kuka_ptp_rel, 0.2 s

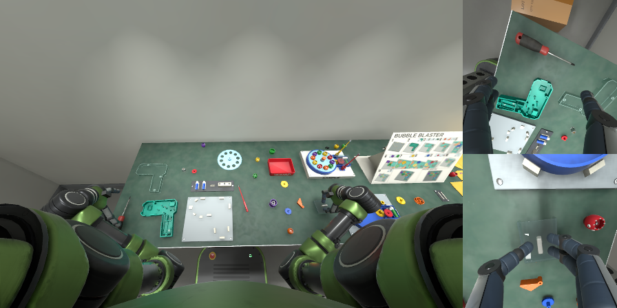R joints 50 -6 116 28 -88 130, 346 -473 788, -9 -1 -100, -99 -9 9, 21, tips 0 -19 145, 12 19 147, -12 19 147. L joints 58 -6 138 24 -98 153, 298 481 913, 1 0 -100, 94 34 1, 126, tips 0 75 145, 12 -74 147, -12 -74 147. Torso joints 569. Base. Head 0 54. Camera 104 0 1565, 58 0 -81, 0 -100 0

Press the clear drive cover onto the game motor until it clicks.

R: GRIP(12.5)
R: SET_thumb({thumb_x 0.0, thumb_y 5.2, thumb_z 0.6})
R: SET_index({index_x 0.0, index_y -6.6, index_z 0.3})
R: SET_middle({middle_x 0.0, middle_y -5.3, middle_z 0.1})
